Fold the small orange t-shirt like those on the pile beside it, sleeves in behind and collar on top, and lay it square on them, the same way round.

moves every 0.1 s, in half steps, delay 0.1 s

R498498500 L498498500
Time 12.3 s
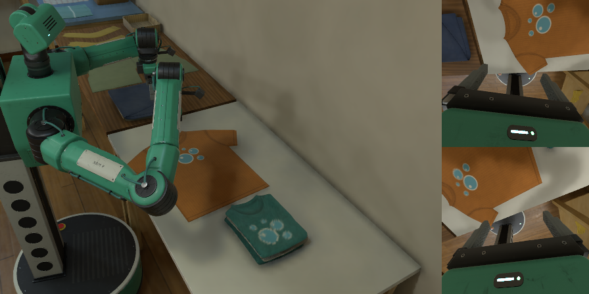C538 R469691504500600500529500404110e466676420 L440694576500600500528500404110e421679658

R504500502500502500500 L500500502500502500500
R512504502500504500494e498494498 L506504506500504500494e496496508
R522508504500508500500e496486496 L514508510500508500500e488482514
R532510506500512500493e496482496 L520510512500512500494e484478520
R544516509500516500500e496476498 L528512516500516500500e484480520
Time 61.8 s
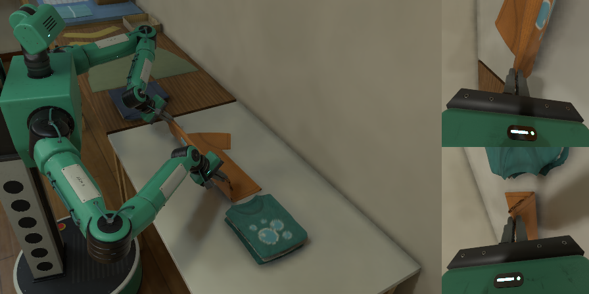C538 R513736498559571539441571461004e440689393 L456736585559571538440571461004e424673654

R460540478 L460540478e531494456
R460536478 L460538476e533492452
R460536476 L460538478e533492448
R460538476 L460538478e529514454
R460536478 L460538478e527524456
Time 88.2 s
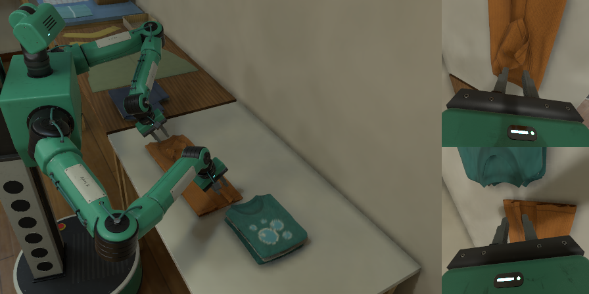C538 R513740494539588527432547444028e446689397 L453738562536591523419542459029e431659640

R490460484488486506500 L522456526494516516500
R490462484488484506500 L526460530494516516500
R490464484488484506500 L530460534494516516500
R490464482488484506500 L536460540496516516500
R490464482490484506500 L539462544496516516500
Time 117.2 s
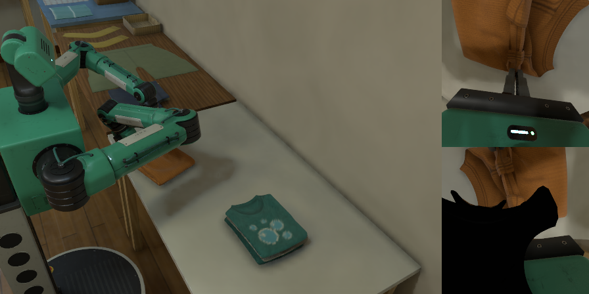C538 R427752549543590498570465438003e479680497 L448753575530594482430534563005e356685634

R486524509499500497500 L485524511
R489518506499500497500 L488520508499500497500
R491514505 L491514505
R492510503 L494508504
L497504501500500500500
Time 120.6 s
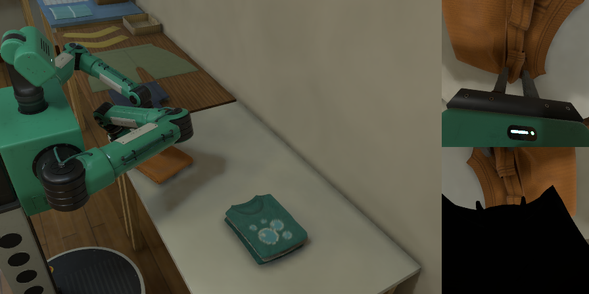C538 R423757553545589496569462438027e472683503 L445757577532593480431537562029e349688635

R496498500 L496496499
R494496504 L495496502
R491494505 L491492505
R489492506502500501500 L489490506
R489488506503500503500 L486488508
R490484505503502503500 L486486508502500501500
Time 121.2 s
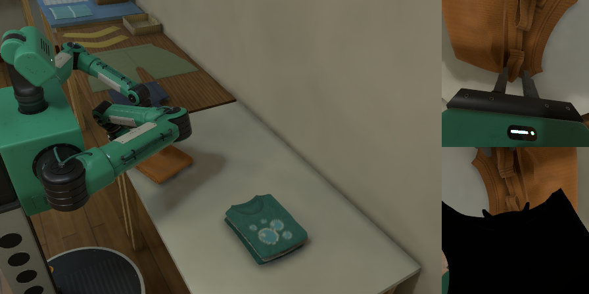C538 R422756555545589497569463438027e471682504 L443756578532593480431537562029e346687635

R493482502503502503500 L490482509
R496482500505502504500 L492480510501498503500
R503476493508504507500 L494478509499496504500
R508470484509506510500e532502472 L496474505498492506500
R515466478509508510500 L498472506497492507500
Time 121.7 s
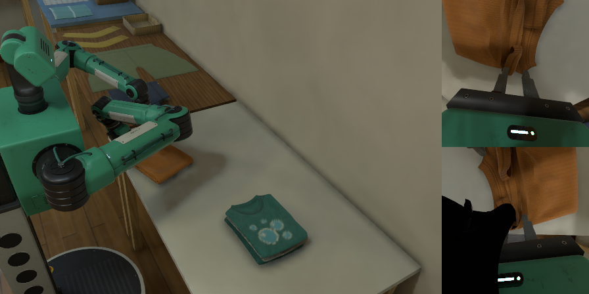C538 R421750555540592500569470434027e475681501 L440751582531593481428536560029e342684635

R520464471511510511500 L500470506497492507500
R523464468511510511500 L500470506497492507500
R526466467509508510500 L498470506497492507500
R527472470509508510500 L499476504495492507500
R526478472509510510500 L502480501495490507500
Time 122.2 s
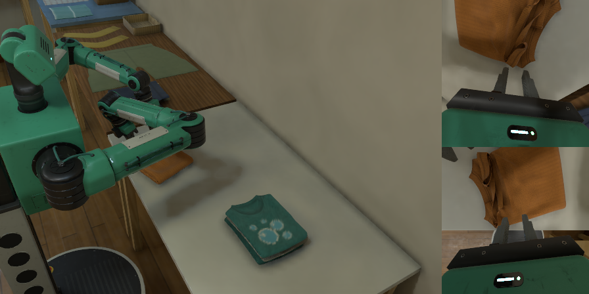C538 R427741547530595506566484427027e487679488 L440743584526595480421532553029e342681635

R527488474506516511500 L503486499496484509500
R531494476506522513500 L503488499496478509500
R535496477506526513500 L504490500494476509500
R537496478506526513508 L504492500494476509508
R541498477505526515500 L504492500496474509500
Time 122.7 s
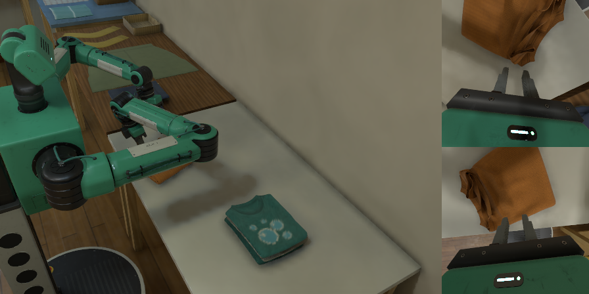C538 R436738541520598508552496415027e496682474 L441740585522595479411528535029e345680635

R545498479505526515500 L504492500496474509500
R548496482504526512500 L505492498494474509500
R547496484504526512500 L505492498494476509500e514492501
R547498484506526513500 L504494500494476509500
R548498487505526515500 L504494500496474509500
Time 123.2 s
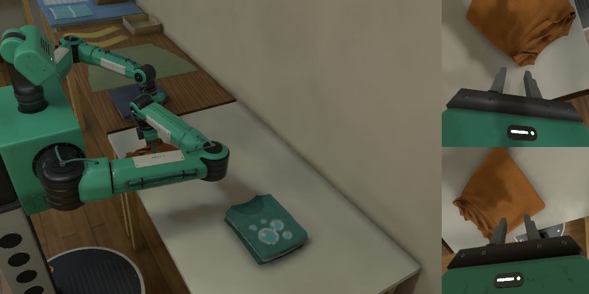C538 R449738537509599509529506404035e503686457 L443739585518596480403521511037e348679635

R547498489505528515500 L503494497496474509500
R544498492506526513500 L503496497494476509500
R538498496504526512500 L503496497494476509500
R534498501504526512500 L503496499494474509500
R529498503502526512500 L503498499494474509500
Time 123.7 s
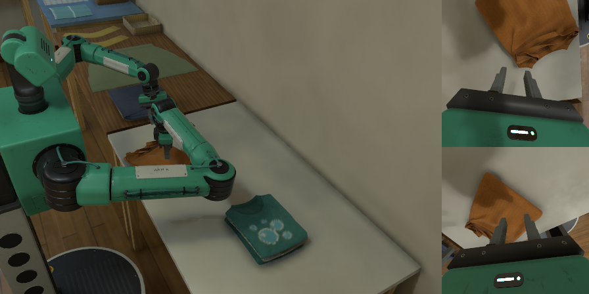C538 R460738535499599512505512401035e506690447 L444738585515597479402513489037e350679635

R527500502500526511500 L503500497497478507500
R524502505498524510500 L504502495497478507500
R523504507494522509500 L502502494497478507500
R520506510493522508500 L503506493497480507500e515496500
R517510511495522507500 L503508493498480506500e515498500
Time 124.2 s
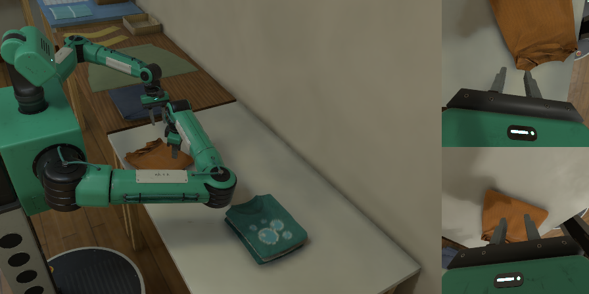C538 R468738537491599512480510403035e506692443 L445738585513597479406505466037e353679635

R516514513495522507500 L506510491498480506500e515502500
R516514515493522508500 L504514489497478507500e520506499
R514514518493522508500 L504514489497478507500e518504498
R514518520494524509500 L503516488497480507500
R511518521494522509500 L503518486498480506500
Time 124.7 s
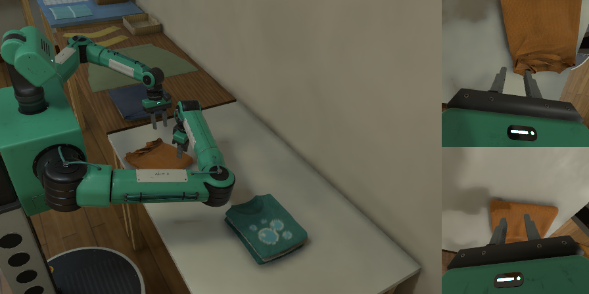C538 R473742542486599507459501409035e505695447 L446742583511597478415497447037e356679634

R508520523495522507500 L503520486498480506500
R507522526495522507500 L503520486497480507500
R504520527495520507500 L505520487498480506500
R503518525495518507500 L505520487498482506500
R500514522496516505500 L503516488499486504500
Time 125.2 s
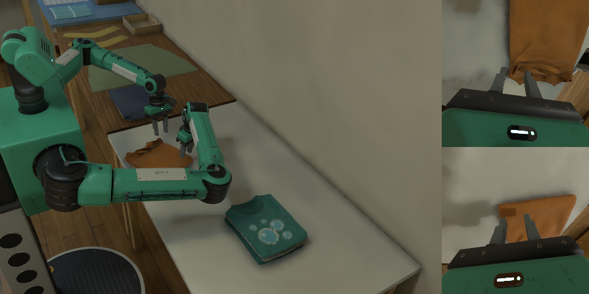C538 R475748549480598505440492420035e502699454 L448748580509597478427491432037e360681634

R500510515497512503500 L501510492499490502500
R499506508499506502500 L500504494499494502500
R499502504
R500500500500502500500
L499498497
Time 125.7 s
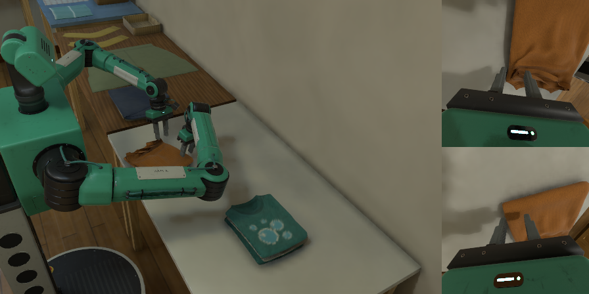C538 R475751554477597505434488426035e501700458 L448751578508597477434488426037e362683634

hold
L499500497
R501500498 L499502497
R501504498 L500506496
R500512500 L500512494
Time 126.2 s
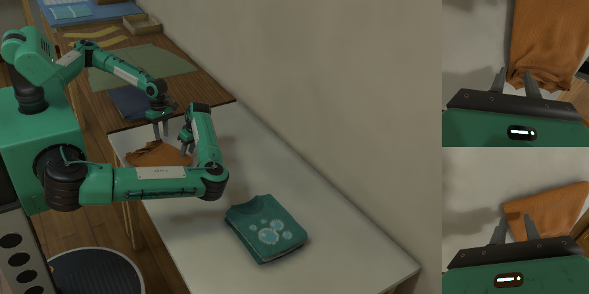C538 R475752554477597505433488427035e501701458 L448752578508597477434488426037e362683634

R500516500 L498518493
R500518500502498501500 L498518495
R500518500 L498518495
R501518498 L500520494
R500518500 L500518494
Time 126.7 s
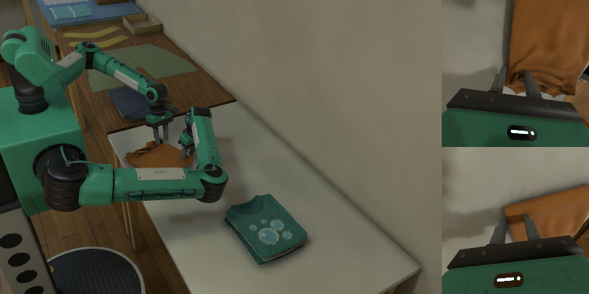C538 R476757554476597505434488426035e500703458 L448758577508597477434488426037e363686633

R500514500 L498514495501500503500e512500498
R500508500 L497508497
R499502497 L500502496
hold
L499498497
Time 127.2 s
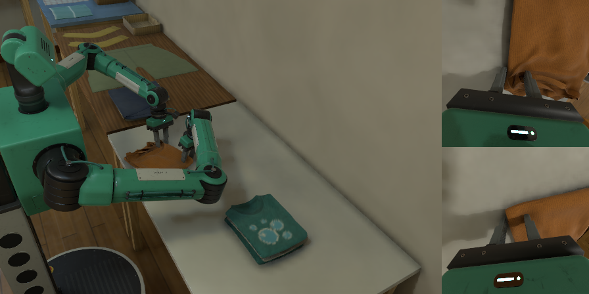C538 R476760555477597505434488426035e499704458 L448761576507597477434488426037e365686633

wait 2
R499500497 L499500497
R499504497
R498506499 L499502497
R496506499
R496506499
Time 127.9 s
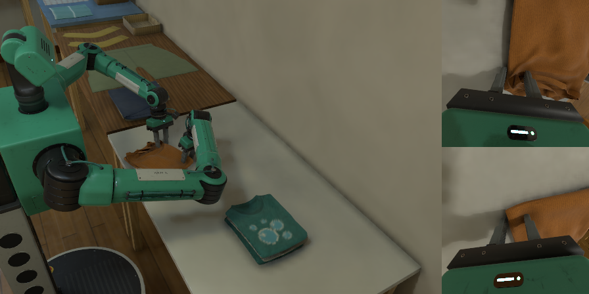C538 R476761555476597505434488426035e499705459 L448761576507597477434488426037e365686633

L501500496
R499504497 L501502496
R499504497
R499504497 L499500497
L499502497
R497504497
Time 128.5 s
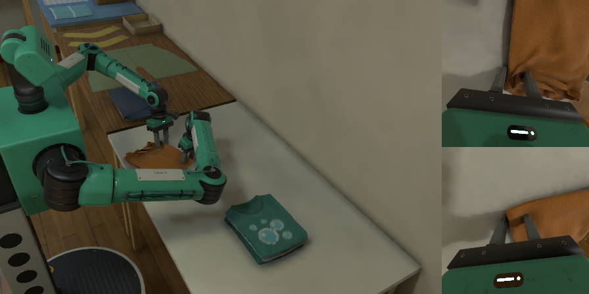C538 R475762555476597505434488426035e499705459 L448761576507597477434488426037e365686633

hold
R499506497
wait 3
R499504497499500502500 L499502497497500501500
L500502496495500502500
R499506497497500501500 L499502497494500504500
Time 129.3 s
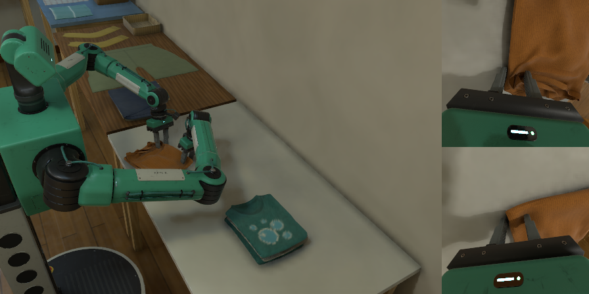C538 R475762555476597505434487426035e499705459 L448762576506597477434487426037e365687633

R497506497497500501500 L499502497496500505500
R499506497499500504500 L500504496496500505500
R499506497499500504500 L500502496494500504500
L499502497
R499506497500500500503 L500502500499500502497
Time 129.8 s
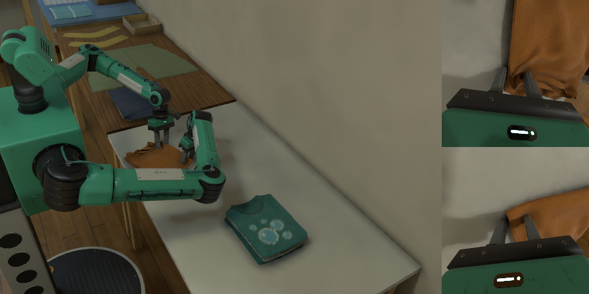C538 R475762555473596502435484426035e498706460 L448762576502596471434480427037e366687633

R499506497499500502503 L499502497499500502500
R501506498497502501494 L499502497497500501497
R501506498497502503500 L501502498497500503500
R499506497497500503497 L500504500497500503497
R499506497497500503500 L501504498497500503500
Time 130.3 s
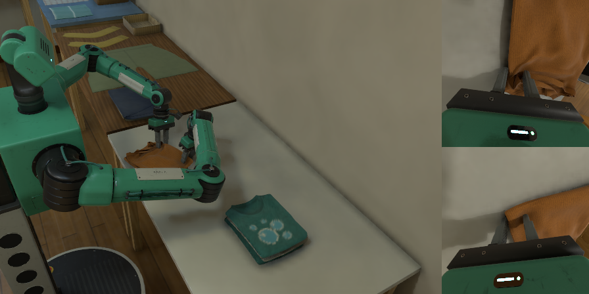C538 R475762555472596500434481427031e498706461 L448762576500595469435477428031e366688633

R499506497497500503497 L500502500499498504497
L500502500499500502500
R499506497497500503497 L501504498497500501497
L500504500497500503500
R499506497497500503497 L500502500497500503497
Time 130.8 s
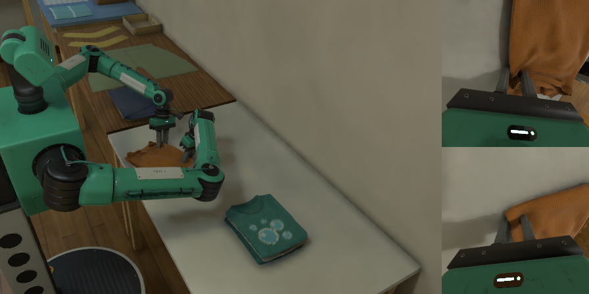C538 R475762555469595497435477427023e498706463 L448762576498594466436472428024e367689632

R499506497497500503500
R501506498497500503497 L499504497499500502497
R499506497497500503500 L499504497497500503500
R499506497499500504497 L500504500497500503497
R499508497499500504500 L500504500497500503500
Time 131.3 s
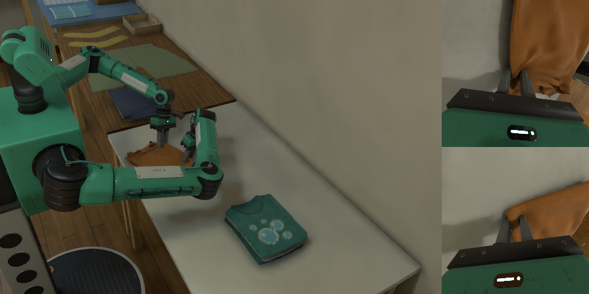C538 R475762555467594494436473428016e497706464 L448762576495593463437468430018e368689632

R499508497497500503492 L499504497497500503491
R499506497497500501492 L499504497499500502491
R501506498500500500495 L500504500502500501495
R501508496500500500495 L500504500501500498495
L501504498501500498500
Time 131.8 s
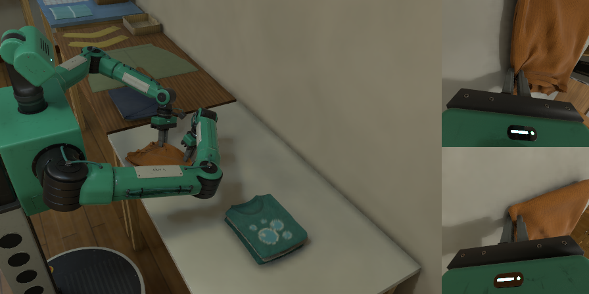C538 R475762555465593492437470429006e496706465 L448762576493592461437465430008e368689632

hold
hold
R501506496
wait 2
R500502496 L499498497
R500494496503500499500 L497490497503500499500
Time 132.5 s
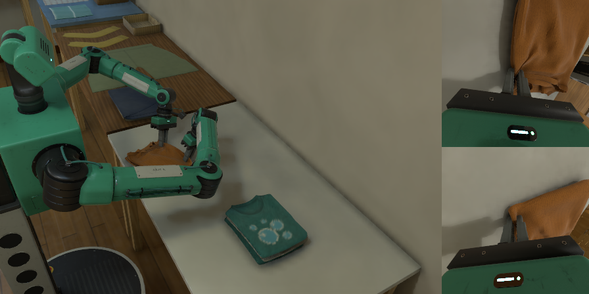C538 R475761555464593492437470429006e496706465 L448762576493592461437466430007e368689632

R498482493503500497500 L498480495503500497500
R497472492504500495500 L496470494504500495500
R496466494 L494464493506500496500
R496464494503500497500 L494464493506500496500
R497464492503500497500 L496466494503502497500
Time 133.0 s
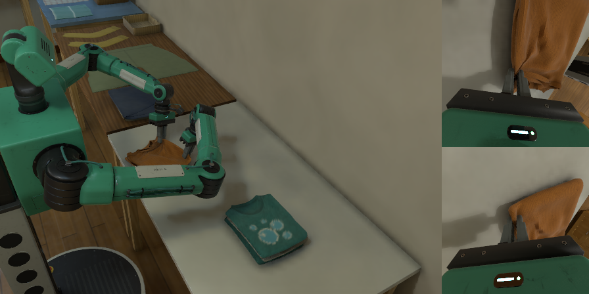C538 R474754554467594495436474428006e498702463 L447754575496594465436471428007e366686633

R495466491503500497500 L496466494503502497500
R496466494503500497500 L496466494503500497500
R496468494 L496468494503500497500
R496474494501500498500 L496474494503500497500
R498482495 L498482495
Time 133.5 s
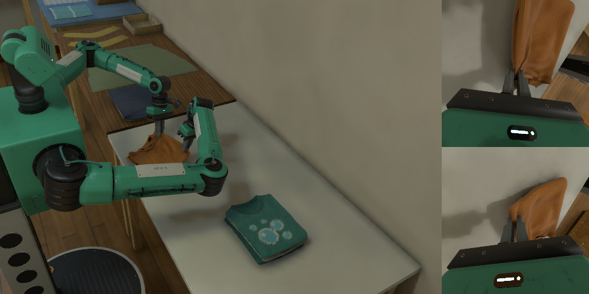C538 R473746553470595497435477427006e500698461 L446746574499595468435475428007e364683633

R500490496 L499490497
hold
hold
R499498497503500499500
hold
R499498497500500500500
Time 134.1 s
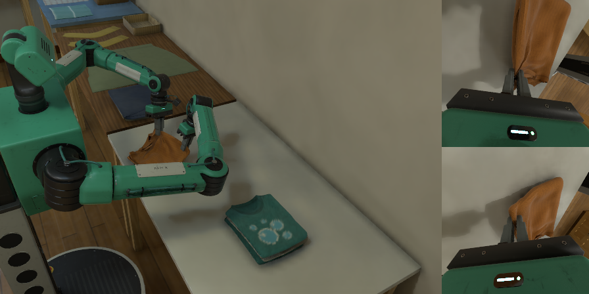C538 R473745552470595498435478427006e501698460 L446745574499595468435475428007e364682633

hold
R499492497 L499492497503500499500
R499486497503500499500 L499484497503500497500
R501478498503500497500e500500500 L501476498504502495500e500484500
R501470498504500495500e503488497 L501470498504502495500
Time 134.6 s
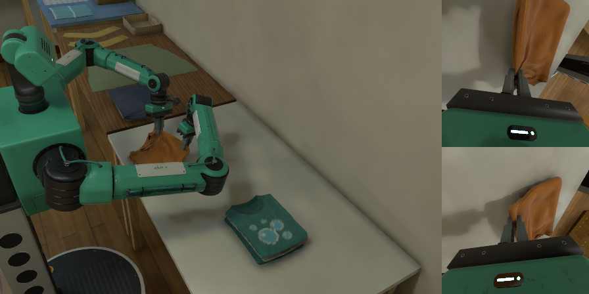C538 R473743553471596499435479427006e501697460 L446743574501595470435477428007e363680634

R499464497507500494500 L501464498506500496500
R500456496507500494500 L501458498507500494500
R501450496507500494500 L501450496509500493500
R501448496509500493500 L501448496509500493500
R501448496509500493500 L501450496510500491500
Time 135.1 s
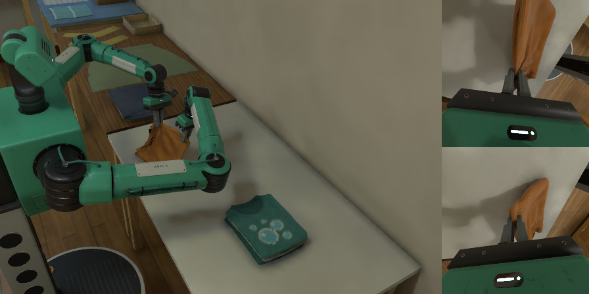C538 R473733552475597504434486426006e502692458 L447733574506597475434485427007e362676634

R501450496509500493500 L503450497510500491500
R501456496509500493500 L503454497510500491500e503472497
R503458497509500493500 L503458497510500491500
R506460496508500490500 L506460496509500493500
R510462497508500490500 L512462498509502493500
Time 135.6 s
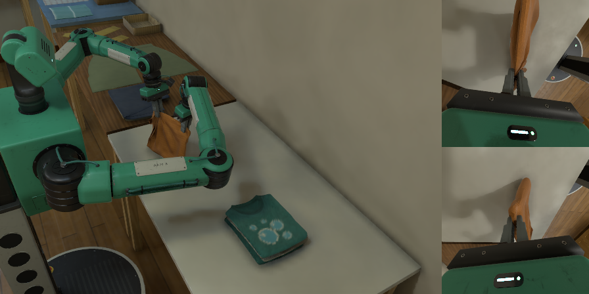C538 R474720552482598512433497426006e504685455 L448720574514598484433498426007e362669633

R515464500510500491500 L515464500510502491500
R522464500510500491500 L521464502510500491500
R526464499510500491500 L527464502510500491500
R530468501510500491500 L532466502510500491500
R535468503510500491500 L535468503510500491500
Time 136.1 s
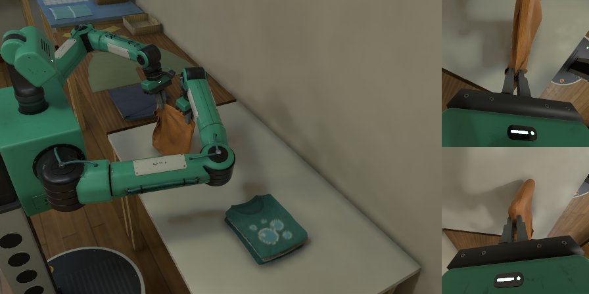C538 R480710553492597522434511426006e505679451 L454709575522597494433511427007e367664632

R539468505510500491500 L539468505510500491500
R542470503510500491500 L543468506510500491500
R545472505510500491500 L546470507511500489500e530480488
R552474505510500491500 L551474507511500489500e533480487
R552476505510500491500 L551476507510500491500
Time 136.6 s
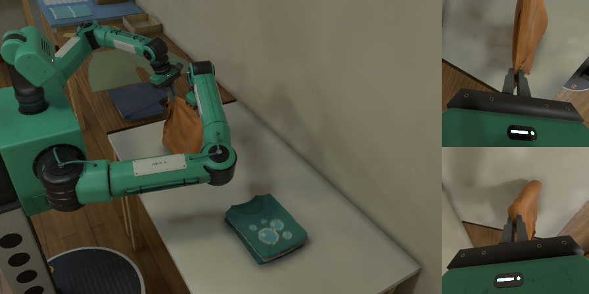C538 R491702555499595530435522427006e506676449 L465702577530595502434522428007e373660630

R549480506510502491500 L549480506509500493500
R543482504509502493500 L545482507507500492500
R537486504507500494500 L536486506507500492500
R529490503504500495500 L529488503505500493500
R521492502504500495500 L523492502504500495500
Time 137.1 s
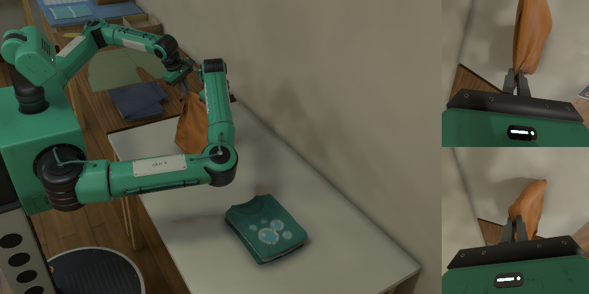C538 R504697557505593538436532430006e506674446 L478697579536593509436532430007e381657626

R515494500 L514494501
R507496498503500499500 L507496498503500499500
hold
hold
hold
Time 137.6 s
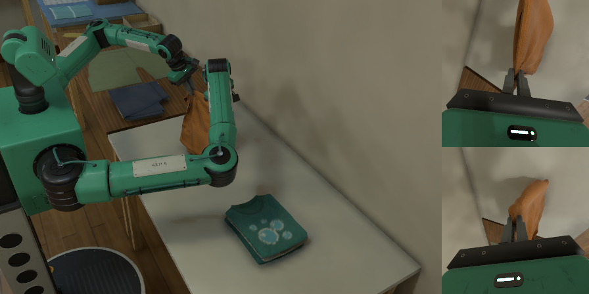C538 R508696557507592540437535431006e506674446 L482696580538592511437535431007e384657625

hold
hold
hold
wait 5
L498496499
R499490497 L498490499e501490498
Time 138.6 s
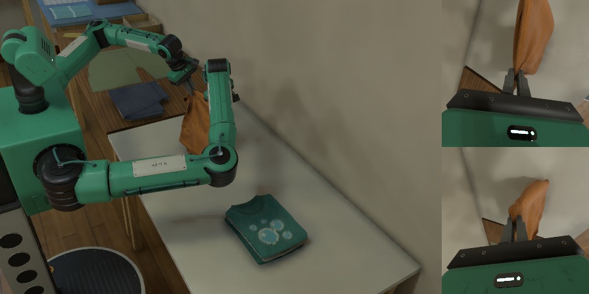C538 R508696557507592540437535431006e506674446 L482696580538592511437535431007e384657625

R499480497e499482504 L499480497e501480498
R499468497e499470504 L497468497e503474499
R499456497e500466506 L497456497e504466500
R499450497e500460506 L499450497e504460500
R499450497e499454504 L499450497e503458499
